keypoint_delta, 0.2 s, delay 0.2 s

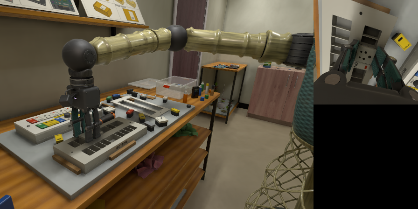R -204 288 520, 1 100 0, -84 0 54, 43. Base. Camera 1138, 2 34 94, 100 -5 0

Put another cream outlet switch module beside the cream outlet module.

R501498500510500493489500506
